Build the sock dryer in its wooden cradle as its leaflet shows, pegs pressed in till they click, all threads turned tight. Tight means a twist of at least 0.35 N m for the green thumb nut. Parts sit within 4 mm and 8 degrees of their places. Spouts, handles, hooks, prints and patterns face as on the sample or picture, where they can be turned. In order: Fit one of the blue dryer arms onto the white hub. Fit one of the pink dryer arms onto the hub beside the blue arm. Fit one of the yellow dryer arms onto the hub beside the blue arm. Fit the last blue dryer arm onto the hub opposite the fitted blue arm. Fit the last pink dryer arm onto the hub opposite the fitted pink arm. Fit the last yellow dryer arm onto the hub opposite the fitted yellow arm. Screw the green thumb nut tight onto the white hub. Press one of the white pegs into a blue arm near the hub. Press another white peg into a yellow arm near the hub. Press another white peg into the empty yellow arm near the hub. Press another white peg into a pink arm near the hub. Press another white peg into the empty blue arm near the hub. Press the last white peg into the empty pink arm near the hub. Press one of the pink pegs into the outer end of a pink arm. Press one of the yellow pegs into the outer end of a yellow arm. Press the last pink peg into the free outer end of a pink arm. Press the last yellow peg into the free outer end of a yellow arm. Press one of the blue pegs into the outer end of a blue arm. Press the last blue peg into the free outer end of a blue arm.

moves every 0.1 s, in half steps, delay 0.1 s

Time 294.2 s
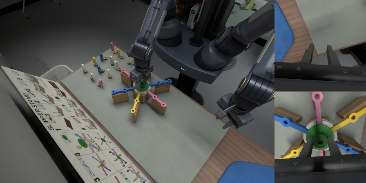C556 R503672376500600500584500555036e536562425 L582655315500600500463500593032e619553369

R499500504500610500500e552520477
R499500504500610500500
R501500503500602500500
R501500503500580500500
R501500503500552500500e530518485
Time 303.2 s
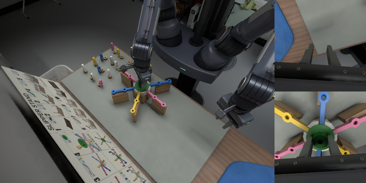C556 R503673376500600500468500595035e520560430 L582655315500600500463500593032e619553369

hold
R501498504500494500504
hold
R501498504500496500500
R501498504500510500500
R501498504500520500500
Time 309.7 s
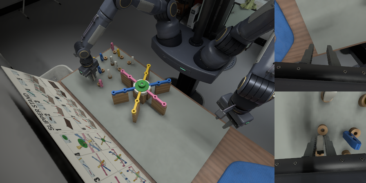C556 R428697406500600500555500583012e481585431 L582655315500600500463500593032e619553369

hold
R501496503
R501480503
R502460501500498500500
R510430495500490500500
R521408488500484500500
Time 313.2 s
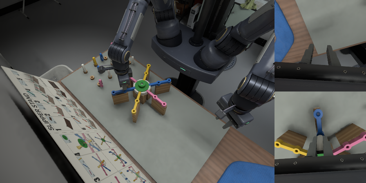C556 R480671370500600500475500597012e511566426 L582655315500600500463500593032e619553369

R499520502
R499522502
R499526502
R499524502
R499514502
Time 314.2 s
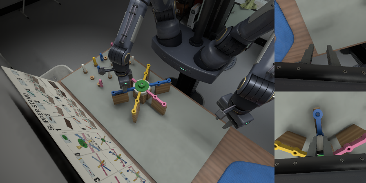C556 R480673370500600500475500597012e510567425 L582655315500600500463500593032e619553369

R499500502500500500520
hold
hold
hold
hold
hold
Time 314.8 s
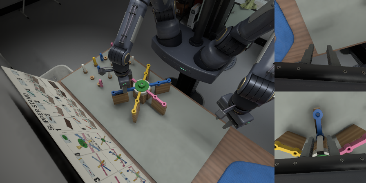C556 R480673370500600500475500597032e510567425 L582655315500600500463500593032e619553369

R501494504
R501478504
R501454503
R499418502
R498394506500498500500
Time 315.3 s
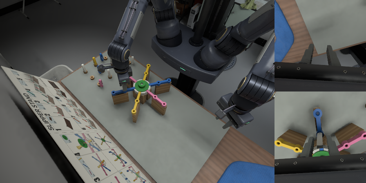C556 R480664370500600500475500597032e512563429 L582655315500600500463500593032e619553369

R494384525500490500500
R490400551500478500500
R476450589500464500500
R467506615500454500500
R463536627500450500500
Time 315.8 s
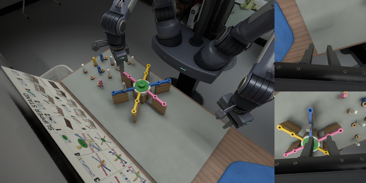C556 R475646386500600500453500588032e510553448 L582655315500600500463500593032e619553369

R464542631500450500500
R466548630500450500500
R468556624500450500500
R469570616502452501500
R471582604502458501500
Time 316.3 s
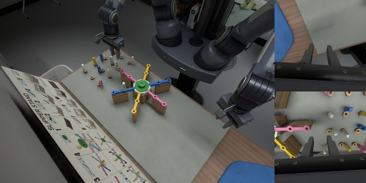C556 R466661418500600499419501559032e503551465 L582655315500600500463500593032e619553369

R478592581500464500500
R487590553499474502500
R495576528499484502500
R498552512500492500500
R501526504500496500500
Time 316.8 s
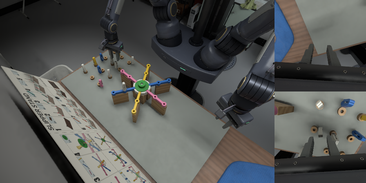C556 R462681431500600499409500541032e493557462 L582655315500600500463500593032e619553369

hold
hold
hold
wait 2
R501500498
hold
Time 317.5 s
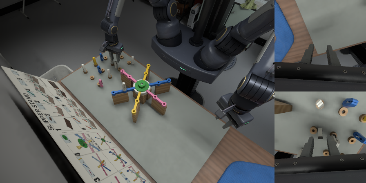C556 R462683431500600499409500540032e492558461 L582655315500600500463500593032e619553369

hold
R501498503
hold
R501502503
R501520503502500501500
R501540503
R499554502
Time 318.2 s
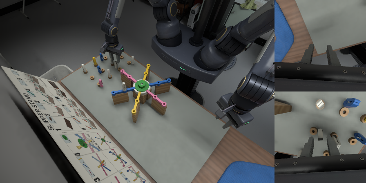C556 R462687431500600500408500540032e490560458 L582655315500600500463500593032e619553369

R499554502
R501544503
R502530501
R502516501
hold
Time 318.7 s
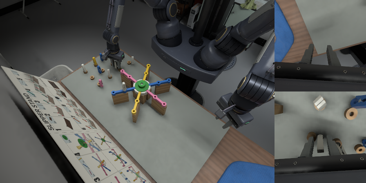C556 R462697431500600500408500540032e485566452 L582655315500600500463500593032e619553369

hold
hold
R499498502500500500468
hold
hold
hold
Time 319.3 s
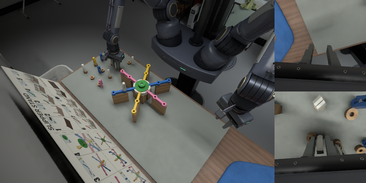C556 R462697431500600500409500540012e485566453 L582655315500600500463500593032e619553369

hold
hold
R502488501
R502470501
R510442495500498500500
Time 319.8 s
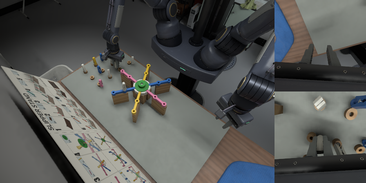C556 R462694431500600500409500540012e486565454 L582655315500600500463500593032e619553369

R526418485500496500500
R550406468500494500500
R572412452500494500500
R590426437501492498500
R599442433501492498500e559474498
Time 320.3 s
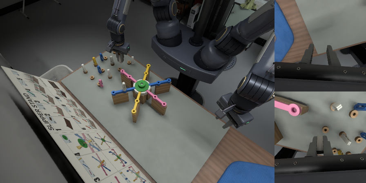C556 R477673421500600500407500536012e502553461 L582655315500600500463500593032e619553369

R602452430500492500500
R607458427500492500500
R602468430499492497500
R591478439499492497500
R573492450498492499500
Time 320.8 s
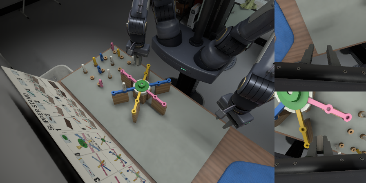C556 R503664403500600500404500529012e514549457 L582655315500600500463500593032e619553369

R545510470
R523516486
R508510496
hold
hold
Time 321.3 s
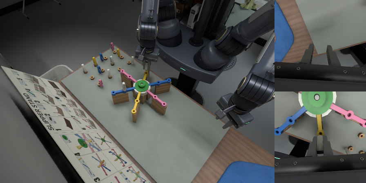C556 R509666398500600500404500527012e516550452 L582655315500600500463500593032e619553369

hold
hold
hold
R499498504
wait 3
R501512503503498499500
R501522503
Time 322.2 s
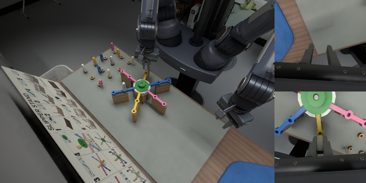C556 R509666399500600500404500527012e516550451 L582655315500600500463500593032e619553369

R499526502
R499524502
R501520503
R501518503
R501518503
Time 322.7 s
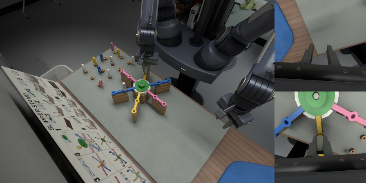C556 R509672398500600501403500526012e515552447 L582655315500600500463500593032e619553369

R501522503
R501526503
R501524503
R499514502
R499502502
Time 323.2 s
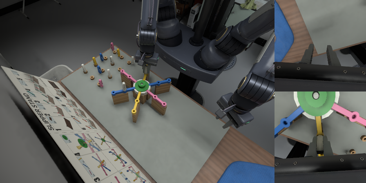C556 R509673398500600501403500526012e515553446 L582655315500600500463500593032e619553369

R501500504
hold
R501500503
hold
R501500503500500500520
hold
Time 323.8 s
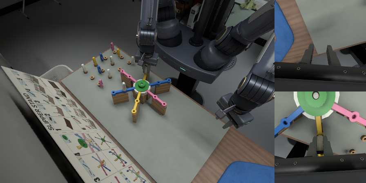C556 R509673398500600501403500526012e515553446 L582655315500600500463500593032e619553369

hold
hold
hold
hold
R499496502
R499480502
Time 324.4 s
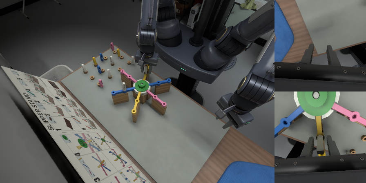C556 R509673398500600501403500526032e515552446 L582655315500600500463500593032e619553369

R499458502
R501426503
R500402506
R491398522500496500500
R479416546500492500500
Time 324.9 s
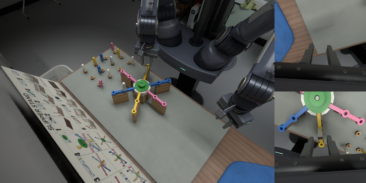C556 R508654400500600501403500525032e516548462 L582655315500600500463500593032e619553369

R465472575500486500500
R455524599500484500500
R450560608500482500500
R454568603500482500500
R457576600500482500500
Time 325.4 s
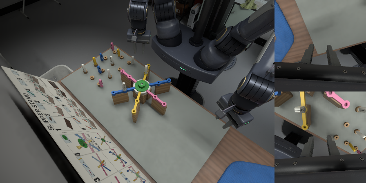C556 R497659423501600500401501511032e513547478 L582655315500600500463500593032e619553369

R460580592499484502500
R467582577499486502500
R475578557500490500500
R486564536502492501500
R494546517
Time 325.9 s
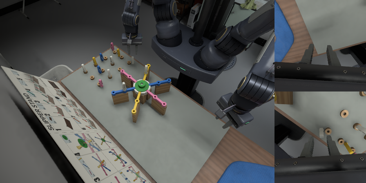C556 R489679440501600500400501500032e505550471 L581655315500600500463500593032e619553369

R498524506
hold
hold
R502498501
R502502501
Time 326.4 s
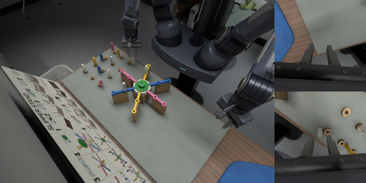C556 R489682441500600500400500499032e503551468 L582655315500600500463500593032e619553369

R502520501
R502542501498500499500
R502556501
R502554501
R502544501
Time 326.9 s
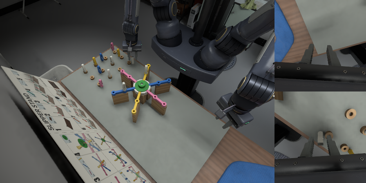C556 R489693441500600500400500499032e496557456 L582655315500600500463500593032e619553369

R502532501
R499516502
hold
hold
hold
hold
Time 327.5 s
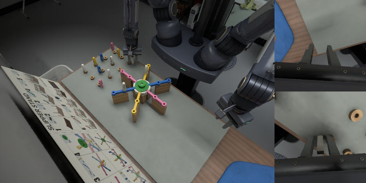C556 R489697441500600500400500499032e493561451 L582655315500600500463500593032e619553369

hold
R502498501
hold
R502500501
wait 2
R500498500499500502468
hold
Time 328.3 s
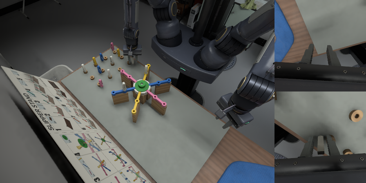C556 R489697440500600500400500499032e494561450 L582655315500600500463500593032e619553369

R501500503
hold
hold
hold
R501496503
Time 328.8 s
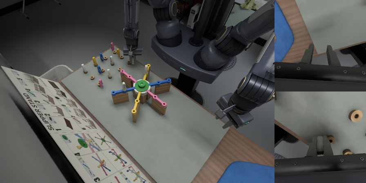C556 R489697440499600500400499499012e494561450 L582655315500600500463500593032e619553369

R502480501
R501462496500502500500
R502436480500504500500
R503420459500504500500
R505416432500506500500e552466542
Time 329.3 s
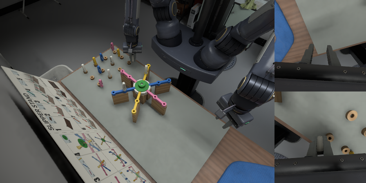C556 R489687438499600500400499501012e502553461 L582655315500600500463500593032e619553369

R506422409500508500500e542478512
R509432394500510500500e530490486
R509442387501510498500e521500469
R509450387498510499500
R509454381498510499500
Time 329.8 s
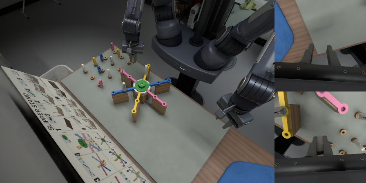C556 R491669412500600500400500509012e510551458 L582655315500600500463500593032e619553369

R510458385500510500500
R508462383500510500500
R508466383498510499500
R510472379498510499500
R510480379497510501500
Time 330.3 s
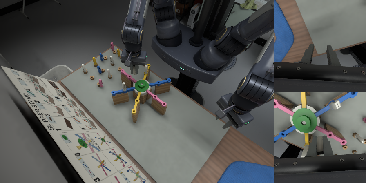C556 R494659380500600500402500518012e513556440 L582655315500600500463500593032e619553369

R508490383497510501500
R506510397497510501500
R504530422498508499500
R502540454
R500536481
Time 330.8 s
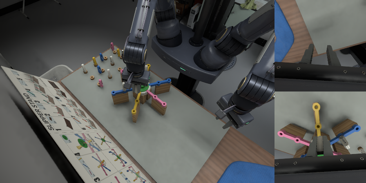C556 R496661354500600500403500526012e514568421 L582655315500600500463500593032e619553369

R499522497
hold
hold
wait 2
R501498504
hold
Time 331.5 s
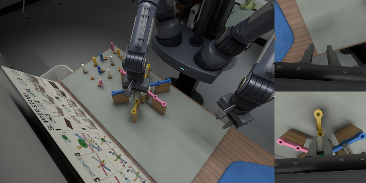C556 R496666353500600499403500526012e514570420 L582655315500600500463500593032e619553369

R501498504
R499498504
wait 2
R501510503502502501500
R501522503
R501526503
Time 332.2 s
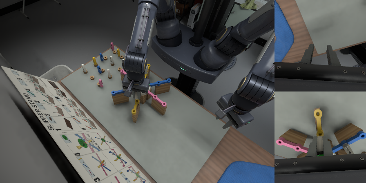C556 R496668353500600500404500527012e514571419 L582655315500600500463500593032e619553369

R499522504
R499518502
R499516502
R501518503
R501522503
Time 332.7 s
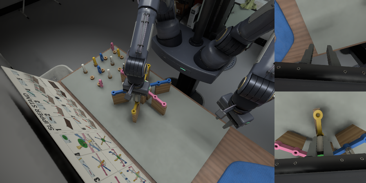C556 R496672353500600500404500527012e514572418 L582655315500600500463500593032e619553369

R501526504
R499524504
R499512504
R499500504
R501498504
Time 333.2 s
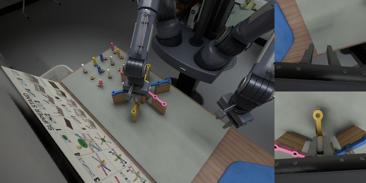C556 R496673353500600500404500527012e513573417 L582655315500600500463500593032e619553369

hold
hold
hold
R499498502500500500520
hold
hold
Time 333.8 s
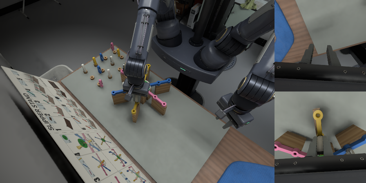C556 R496673353500600500404500527016e513573417 L582655315500600500463500593032e619553369

hold
R501498503
hold
R501494503
R499476502
R499452502
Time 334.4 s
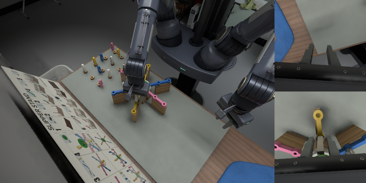C556 R496672353500600500404500527032e514572418 L582655315500600500463500593032e619553369

R501420504
R498396508
R479398531500494500500
R459428560500486500500
R440476588500482500500
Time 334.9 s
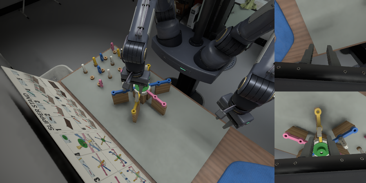C556 R494650357499600500403499524032e513563429 L582655315500600500463500593032e619553369

R429520603500480500500
R424544612500478500500e461482557
R428552607500478500500e463490549
R427556609500478500500
R426560606500478500500
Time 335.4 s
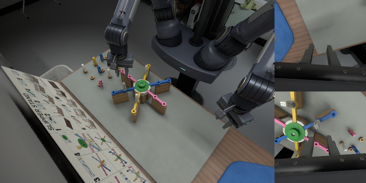C556 R475658382500600500400500505032e503558444 L582655315500600500463500593032e619553369

R426562606500478500500
R429562603502478501500
R438560594500480500500
R447560580500484500500
R464552553500488500500
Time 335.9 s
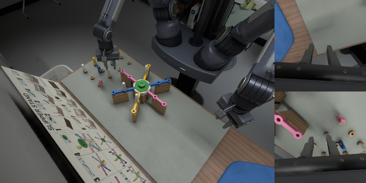C556 R457674408500600500401500486032e490562453 L582655315500600500463500593032e619553369

R480540529
R494522513
hold
hold
hold
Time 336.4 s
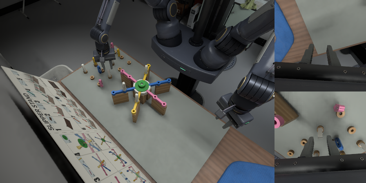C556 R453681413500600500402500482032e487564453 L582655315500600500463500593032e619553369

hold
hold
R502498501
R503498499
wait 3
R499522502499498502500
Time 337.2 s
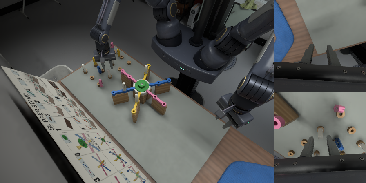C556 R453681413500600500402500482032e487564453 L582655315500600500463500593032e619553369

R499544502
R501558503500498500500
R500554500
R502546501
R501534503
